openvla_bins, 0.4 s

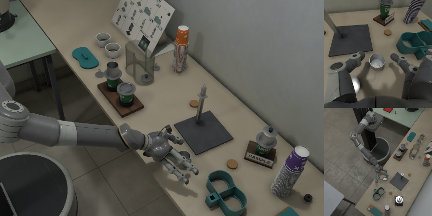R 83 171 1399, 78 24 58, 27 70 -66, 72, tips 0 -49 176, 30 125 157, 0 46 178, -30 124 157. Base. Camera 1217, 6 -69 -73

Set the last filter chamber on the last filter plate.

129 141 143 129 130 126 110 128 129 128 128 127 128 128 125 128 128 128 129 128 128 128
